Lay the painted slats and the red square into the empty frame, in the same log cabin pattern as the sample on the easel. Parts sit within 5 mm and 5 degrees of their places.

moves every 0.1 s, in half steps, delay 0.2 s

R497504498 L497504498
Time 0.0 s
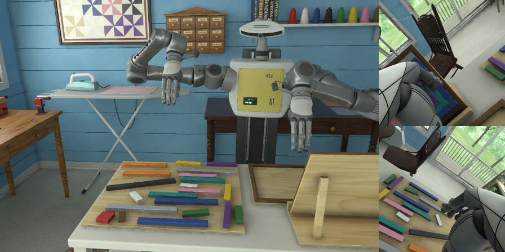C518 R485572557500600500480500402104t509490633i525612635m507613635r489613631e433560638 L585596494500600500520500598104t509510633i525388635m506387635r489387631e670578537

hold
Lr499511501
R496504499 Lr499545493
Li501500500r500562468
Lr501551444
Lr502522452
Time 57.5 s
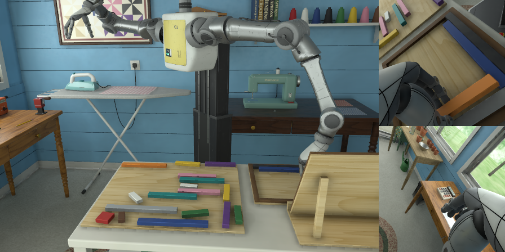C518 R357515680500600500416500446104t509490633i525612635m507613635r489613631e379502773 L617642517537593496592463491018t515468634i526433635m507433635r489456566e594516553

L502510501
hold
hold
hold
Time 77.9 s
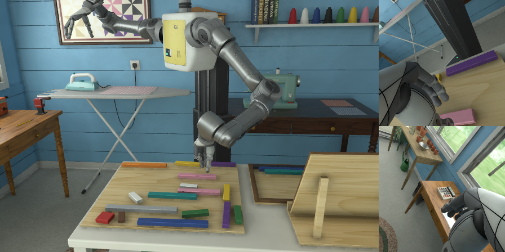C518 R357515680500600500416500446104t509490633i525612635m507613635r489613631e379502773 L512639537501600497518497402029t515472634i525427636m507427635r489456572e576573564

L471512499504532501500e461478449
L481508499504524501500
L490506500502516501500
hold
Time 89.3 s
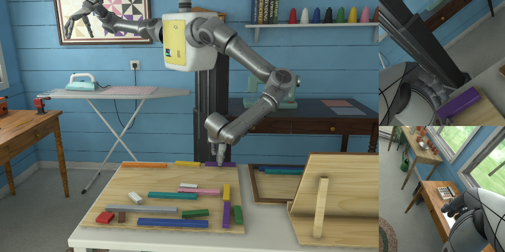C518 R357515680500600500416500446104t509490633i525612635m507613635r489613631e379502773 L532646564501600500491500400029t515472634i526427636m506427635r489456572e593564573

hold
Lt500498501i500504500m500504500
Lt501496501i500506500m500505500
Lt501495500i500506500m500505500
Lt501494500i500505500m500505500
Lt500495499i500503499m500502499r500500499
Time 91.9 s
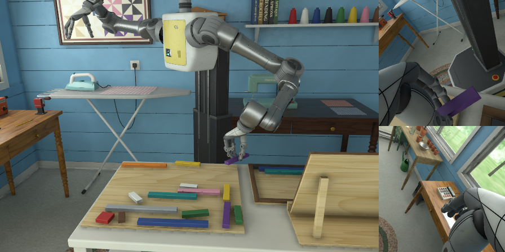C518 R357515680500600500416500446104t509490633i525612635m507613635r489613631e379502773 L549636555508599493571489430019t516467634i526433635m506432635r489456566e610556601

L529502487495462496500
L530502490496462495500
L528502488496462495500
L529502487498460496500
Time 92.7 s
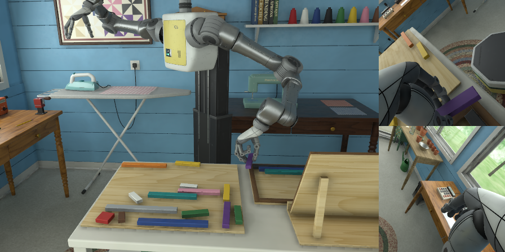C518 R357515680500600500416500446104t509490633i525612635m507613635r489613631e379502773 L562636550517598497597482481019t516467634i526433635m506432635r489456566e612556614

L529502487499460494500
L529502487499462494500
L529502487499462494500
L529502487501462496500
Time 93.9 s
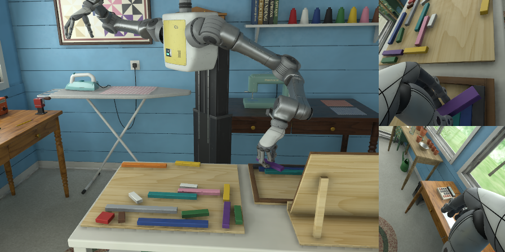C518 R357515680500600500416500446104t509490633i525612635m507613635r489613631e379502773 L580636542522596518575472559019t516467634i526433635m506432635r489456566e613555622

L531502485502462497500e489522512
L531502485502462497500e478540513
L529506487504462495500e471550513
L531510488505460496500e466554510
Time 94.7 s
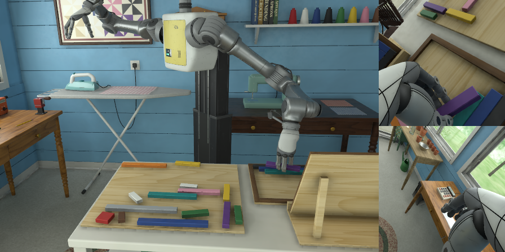C518 R357515680500600500416500446104t509490633i525612635m507613635r489613631e379502773 L592638536511594533530465589019t516467634i526433635m506432635r489456566e603571624

L516512495502476497500e479526495
L508508499501486498500e487516498
L503504500
hold
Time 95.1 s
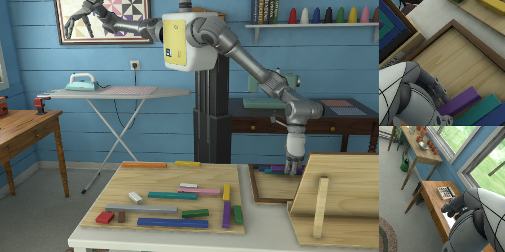C518 R357515680500600500416500446104t509490633i525612635m507613635r489613631e379502773 L596640534504593537510463592019t516467634i526433635m506432635r489456566e598577623

hold
L500514500500498500500
L499524502500498503500
L499524502500498503500
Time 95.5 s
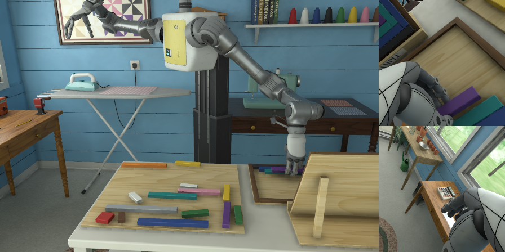C518 R357515680500600500416500446104t509490633i525612635m507613635r489613631e379502773 L596640534503593537509463592019t516467634i526433635m506432635r489456566e597577623

L502518501
hold
hold
hold
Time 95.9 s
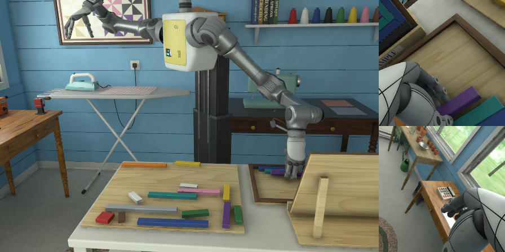C518 R357515680500600500416500446104t509490633i525612635m507613635r489613631e379502773 L596645534502593538508462592019t516467634i526433635m506432635r489456566e596579622

L503502502t500498500i499501500m500501500
L506502502t500499500i500501500m500501500
L506500502t500501500i500499500m500499500
L505500504
L502498504t500501500i500498500m500498500
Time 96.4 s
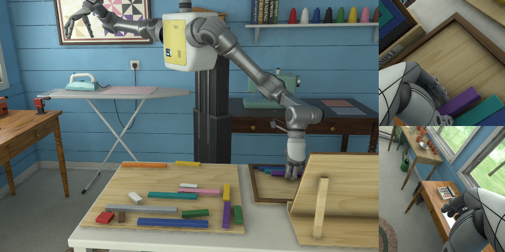C518 R357515680500600500416500446104t509490633i525612635m507613635r489613631e379502773 L597645534502593537508463592020t515468635i526432636m506432635r489456566e596578622

L501498506t500501500m500498500
L503498510t499503500i500495500m500496500r500500502
L504500515r500500504
L502502514
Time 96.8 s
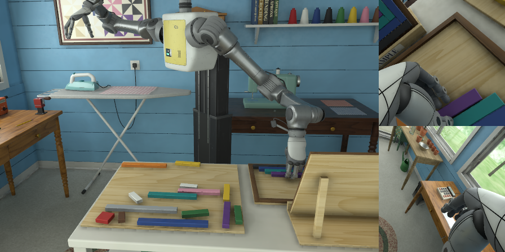C518 R357515680500600500416500446104t509490633i525612635m507613635r489613631e379502773 L597644535502593537508463592023t515469635i526430636m506430635r489456566e597578624

L502502511
Lr500500501
L502504501i500501500
L501504496
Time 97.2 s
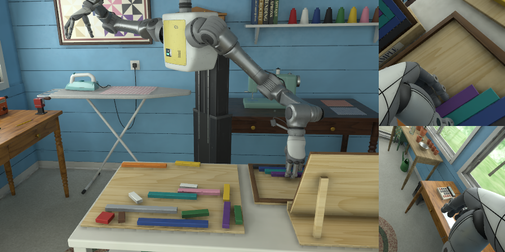C518 R357515680500600500416500446104t509490633i525612635m507613635r489613631e379502773 L597644537502593537508463592030t515472635i526425636m506425635r489456570e597578626

L500500490
L500490493
L500482497
L496476502500506500500
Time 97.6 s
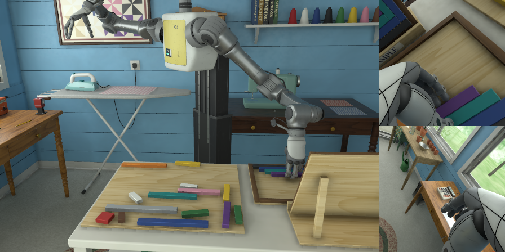C518 R357515680500600500416500446104t509490633i525612635m507613635r489613631e379502773 L597643536502593537508463592029t515472635i526427636m506427635r489456571e597578624

L489476505497514500500r500500501
L479482509497524500500
L467490511496534502500
L461496513496538502500
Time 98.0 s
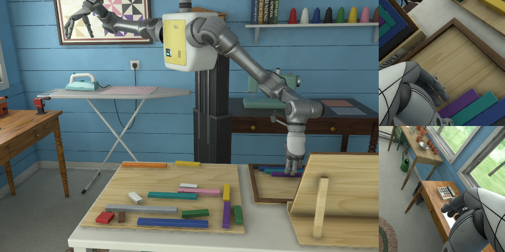C518 R357515680500600500416500446104t509490633i525612635m507613635r489613631e379502773 L595638536505593536515464592029t515472635i526427636m506427635r489457571e599576626

L457502515496538502500
L457502515496538502500
L457502515498540503500
L458502514498540503500
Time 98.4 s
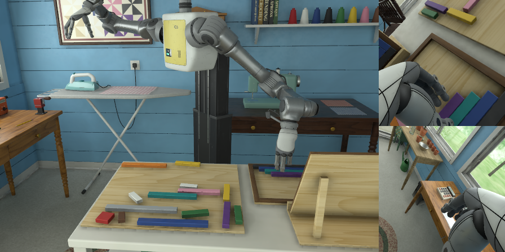C518 R357515680500600500416500446104t509490633i525612635m507613635r489613631e379502773 L587637539513594531539466586029t515472635i526427636m506427635r489456571e599575628

L458502514496538505500
L457502515496538505500
L457502515496538505500
L457502515498538503500
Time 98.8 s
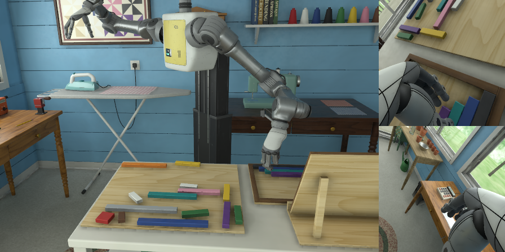C518 R357515680500600500416500446104t509490633i525612635m507613635r489613631e379502773 L578637542519595524563469572029t515472635i526427636m506427635r489456571e599574629

L459502515498538503500
L459502515496538505500
L458502517498540506500
L458502517499540504500
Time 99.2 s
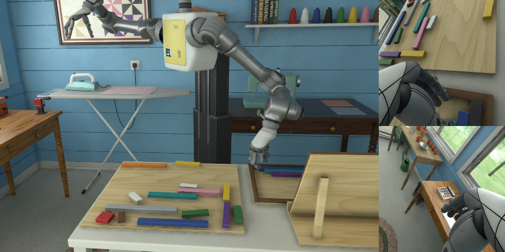C518 R357515680500600500416500446104t509490633i525612635m507613635r489613631e379502773 L569637544523596515581472552029t515472635i526427636m506427635r489456571e600574628

L459502515499538504500
L459502515498538506500
L459502515500538507500e499504484
L459502515501538506500
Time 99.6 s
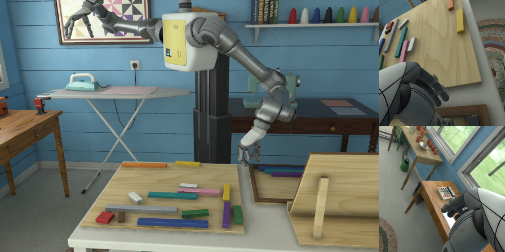C518 R357515680500600500416500446104t509490633i525612635m507613635r489613631e379502773 L560637547524597507593475527029t515472635i526427636m506427635r489456571e600573625

L458502514501538506500
L458502514501540506500
L459502515501538506500
L459502515501538506500
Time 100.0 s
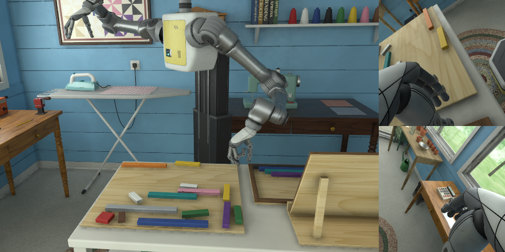C518 R357515680500600500416500446104t509490633i525612635m507613635r489613631e379502773 L551637550521598501598479500029t515472635i526427636m506427635r489456571e600574620

L459502515501538506500
L461502513501538506500
L461502513502538504500
L459502515502540504500
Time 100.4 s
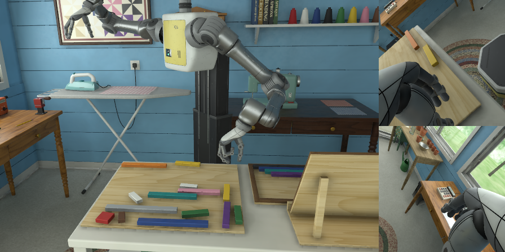C518 R357515680500600500416500446104t509490633i525612635m507613635r489613631e379502773 L542637553517598496594482472029t515472635i526427636m506427635r489456571e599575614

L458500514502540504500
L461502513504538505500e485508459
L461502513504538505500
L461502513504538505500
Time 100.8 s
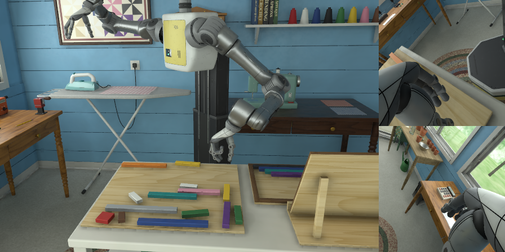C518 R357515680500600500416500446104t509490633i525612635m507613635r489613631e379502773 L532637555513599492583485446029t515472635i526427636m506427635r489456571e597576605

L459500512502538504500
L458502514505538504500
L459502515505538504500
L461502513505540504500
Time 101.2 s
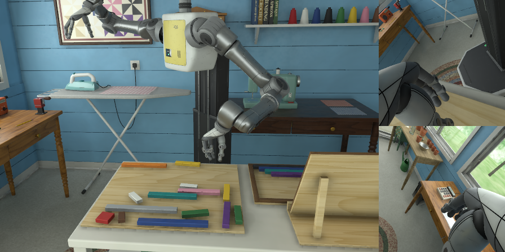C518 R357515680500600500416500446104t509490633i525612635m507613635r489613631e379502773 L523637558507599491565489425029t515472635i526427636m506427635r489456571e593577596

L461502513503540502500
L459502512503538502500
L459502512506538502500e457514454
L459502512506538502500
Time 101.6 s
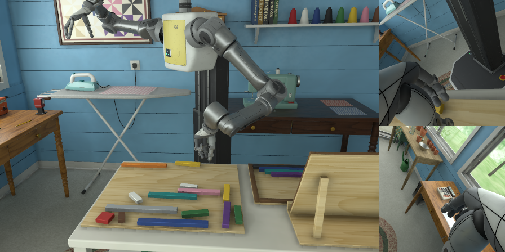C518 R357515680500600500416500446104t509490633i525612635m507613635r489613631e379502773 L515637561504600493541492409029t515472635i526427636m506427635r489456571e587579585

L456506513506538502500e456500441
L458510514504538501500e458490432
L459512512504538501500e453496439
L462512512504538501500e450496443
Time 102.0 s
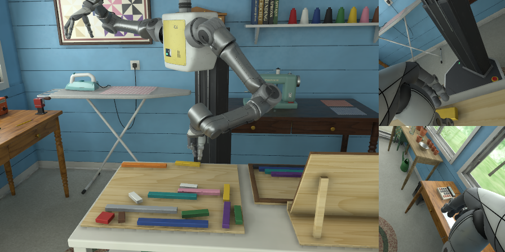C518 R357515680500600500416500446104t509490633i525612635m507613635r489613631e379502773 L505638563501600496514496401029t515472635i526427636m506427635r489456571e578579574

L466512510504536501500e451492442
L477510508504528501500e461488452
L485508507504520501500e473490466
hold
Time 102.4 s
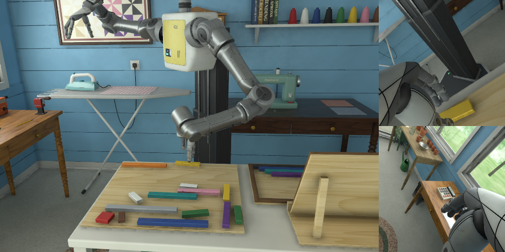C518 R357515680500600500416500446104t509490633i525612635m507613635r489613631e379502773 L497640566500600499488499401029t515472635i526427636m506427635r489456571e568578563

hold
L502502501500500500500
hold
L502504501
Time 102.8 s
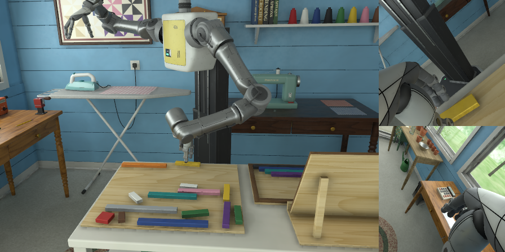C518 R357515680500600500416500446104t509490633i525612635m507613635r489613631e379502773 L496641566500600500481500402029t515472635i526427636m506427635r489456571e567578561

L502512501
L502522501
L502524501
L502522501
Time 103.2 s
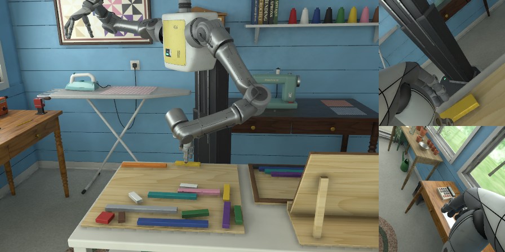C518 R357515680500600500416500446104t509490633i525612635m507613635r489613631e379502773 L496642566500600500481500402029t515472635i526427636m506427635r489456571e566578561

L501514498
hold
hold
hold
